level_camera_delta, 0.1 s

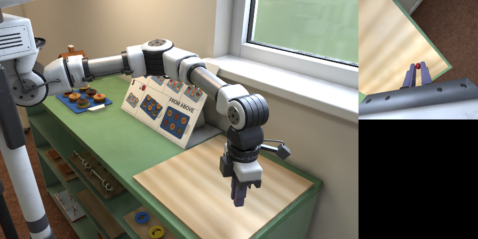R 138 482 529, 1 100 0, 18 0 -98, 14. Camera 560, 0 46 89, 100 0 0

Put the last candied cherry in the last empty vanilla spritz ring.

R468484542500493502498
